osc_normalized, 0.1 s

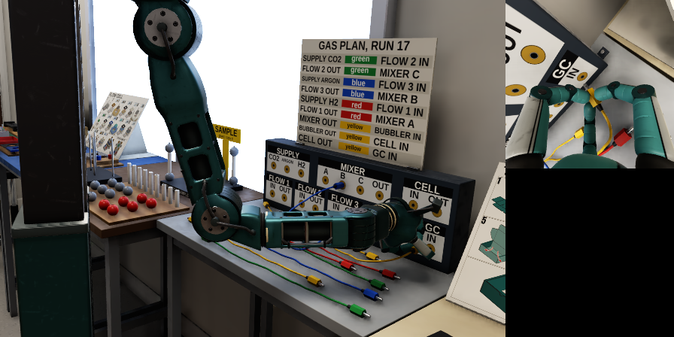R 623 -37 61, 75 24 -62, -51 -39 -77, 12, tips 0 -9 134, 15 8 136, -15 9 136. Base. Camera -50 -882 456, 31 93 -22, 95 -31 3

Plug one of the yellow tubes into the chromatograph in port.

[0.036, 0.021, -0.040, 0.008, 0.046, 0.041, 1.00, 0.000, 0.000, 0.000, 0.000, 0.000, 0.000, 0.006, 0.000, 0.000, 0.000, 0.000, 0.000]
